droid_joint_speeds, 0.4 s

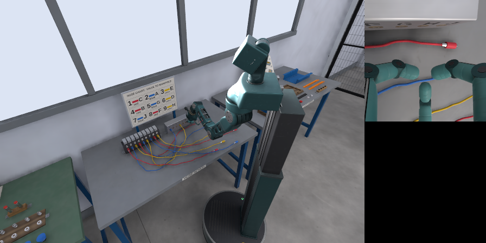R joints 54 30 83 18 -84 107, 389 -449 65, -12 -41 -90, -96 -20 22, 21, tips 0 -19 137, 16 9 136, -16 9 137. Torso joints 717. Base. Camera 143 743 1030, 23 -75 -62, -97 -23 -8

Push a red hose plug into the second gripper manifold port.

[0.08, 0.18, -0.54, 0.00, 0.35, -0.05, 0.86, 0.000, 0.000, 0.000, 0.000, 0.000, 0.000, 0.000, 0.000, 0.000, 0.000, 0.000, 0.000, 0.000]
